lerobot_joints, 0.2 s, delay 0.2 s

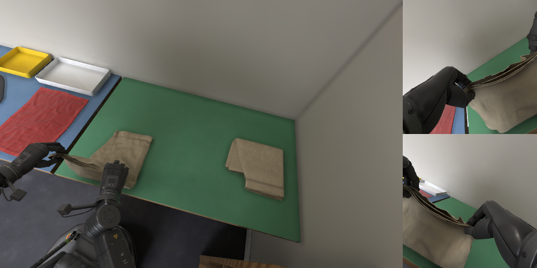R joints 22 54 -49 127 8 -34 62, 424 -106 195, 36 44 -82, 82 27 50, 0, tips 13 37 126, 17 52 126, 5 51 126, -13 47 122, -27 49 109. L joints 24 34 -66 136 -28 -89 76, 382 89 197, 51 -7 -86, -86 -11 -50, 1, tips 16 -42 122, 21 -58 126, 3 -57 125, -13 -51 121, -28 -53 109. Torso joints 377. Base. Camera 303 -453 885, 52 15 -84, 43 -89 11
{"right_j1.pos": 21.5, "right_j2.pos": 53.7, "right_j3.pos": -48.7, "right_j4.pos": 126.6, "right_j5.pos": 8.4, "right_j6.pos": -33.9, "right_j7.pos": 61.9, "right_grip.pos": 0, "right_thumb_x.pos": 13.0, "right_thumb_y.pos": 36.7, "right_thumb_z.pos": 125.9, "right_index_x.pos": 16.8, "right_index_y.pos": 51.9, "right_index_z.pos": 125.7, "right_middle_x.pos": 4.6, "right_middle_y.pos": 51.1, "right_middle_z.pos": 126.2, "right_ring_x.pos": -12.6, "right_ring_y.pos": 46.9, "right_ring_z.pos": 122.0, "right_little_x.pos": -27.2, "right_little_y.pos": 49.1, "right_little_z.pos": 109.3, "left_j1.pos": 23.9, "left_j2.pos": 34.2, "left_j3.pos": -66.2, "left_j4.pos": 136.2, "left_j5.pos": -28.0, "left_j6.pos": -89.2, "left_j7.pos": 75.9, "left_grip.pos": 1, "left_thumb_x.pos": 16.1, "left_thumb_y.pos": -41.5, "left_thumb_z.pos": 122.5, "left_index_x.pos": 20.5, "left_index_y.pos": -58.3, "left_index_z.pos": 125.6, "left_middle_x.pos": 3.5, "left_middle_y.pos": -56.8, "left_middle_z.pos": 125.0, "left_ring_x.pos": -12.8, "left_ring_y.pos": -51.4, "left_ring_z.pos": 121.2, "left_little_x.pos": -27.8, "left_little_y.pos": -52.9, "left_little_z.pos": 109.1, "t1.pos": 377.4, "forward.pos": 0.0, "left.pos": 0.0, "turn_left.pos": 0.0}

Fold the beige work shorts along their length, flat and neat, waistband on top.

{"right_j1.pos": 34.6, "right_j2.pos": 51.7, "right_j3.pos": -56.9, "right_j4.pos": 120.4, "right_j5.pos": 27.4, "right_j6.pos": -41.2, "right_j7.pos": 55.8, "right_grip.pos": 0, "right_thumb_x.pos": 17.2, "right_thumb_y.pos": 66.0, "right_thumb_z.pos": 114.3, "right_index_x.pos": 19.3, "right_index_y.pos": 36.5, "right_index_z.pos": 119.8, "right_middle_x.pos": 4.5, "right_middle_y.pos": 42.9, "right_middle_z.pos": 122.5, "right_ring_x.pos": -12.6, "right_ring_y.pos": 46.8, "right_ring_z.pos": 122.0, "right_little_x.pos": -27.1, "right_little_y.pos": 49.1, "right_little_z.pos": 109.3, "left_j1.pos": 26.6, "left_j2.pos": 34.2, "left_j3.pos": -58.9, "left_j4.pos": 132.4, "left_j5.pos": -8.9, "left_j6.pos": -89.0, "left_j7.pos": 74.3, "left_grip.pos": 0, "left_thumb_x.pos": 17.7, "left_thumb_y.pos": -57.8, "left_thumb_z.pos": 115.1, "left_index_x.pos": 20.6, "left_index_y.pos": -45.8, "left_index_z.pos": 121.2, "left_middle_x.pos": 4.0, "left_middle_y.pos": -50.6, "left_middle_z.pos": 122.1, "left_ring_x.pos": -12.8, "left_ring_y.pos": -51.3, "left_ring_z.pos": 121.1, "left_little_x.pos": -27.7, "left_little_y.pos": -52.9, "left_little_z.pos": 109.1, "t1.pos": 377.8, "forward.pos": 0.0, "left.pos": 0.0, "turn_left.pos": 0.0}
